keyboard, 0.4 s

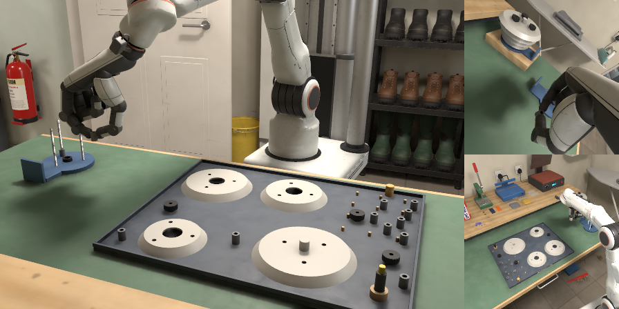R -282 333 943, 0 100 -2, -97 1 26, 0, tips 24 50 154, 26 79 156, 9 63 91, -14 60 81, -31 59 74. Base. Camera 1263, 0 36 93, 100 0 0

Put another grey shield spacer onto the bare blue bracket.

> a40 r11 w77 e24 x1
